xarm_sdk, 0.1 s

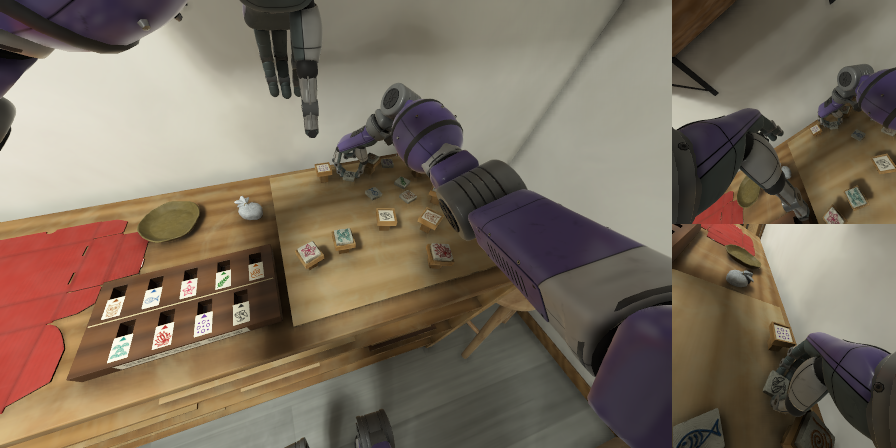R 685 -211 824, 0 0 -100, 56 83 0, 28, tips 15 24 124, 24 67 125, 6 68 125, -10 41 58. L 480 -64 1109, 0 0 -100, -100 0 0, 96, tips 15 12 123, 21 -106 124, 4 -106 125, -13 -107 122. Base. Head -16 50. Camera 181 -22 1229, 62 -18 -77, -28 -96 0
right.set_servo_cartesian([685.1, -211.4, 823.6, -180.0, 0.1, 146.2])
right.set_gripper_position(252)
right.move_thumb(14.8, 24.0, 124.2)
right.move_index(24.2, 67.2, 125.3)
right.move_middle(6.2, 67.6, 125.1)
right.move_ring(-10.1, 41.2, 57.9)
left.set_servo_cartesian([480.2, -63.7, 1108.8, -180.0, -0.2, -90.0])
left.set_gripper_position(850)
left.move_thumb(15.1, 12.0, 123.1)
left.move_index(21.1, -105.7, 124.2)
left.move_middle(4.0, -106.3, 125.3)
left.move_ring(-12.5, -106.9, 121.6)
base.move(0.0, 0.0, 0.0)
head.move(-16.4, 50.1)

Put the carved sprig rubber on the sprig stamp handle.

right.set_servo_cartesian([680.2, -212.1, 840.1, -180.0, 0.1, 146.4])
right.set_gripper_position(119)
right.move_thumb(16.9, 43.5, 118.6)
right.move_index(22.9, 56.8, 122.9)
right.move_middle(5.8, 58.2, 122.1)
right.move_ring(-10.1, 41.7, 56.8)
